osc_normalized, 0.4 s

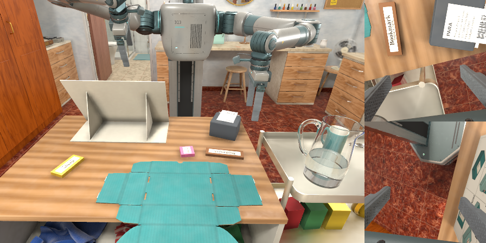R 397 -291 339, -49 1 -87, 87 -1 -49, 128. L 639 225 165, 0 0 -100, -99 15 0, 128. Base. Camera 1446 -92 547, -88 4 -47, 4 100 1

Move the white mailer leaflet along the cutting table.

[0.000, -0.002, 0.000, 0.000, 0.000, 0.000, -1.00, 0.001, -0.002, 0.000, 0.000, 0.000, 0.000, -1.00, 0.318, -0.424, -0.071]
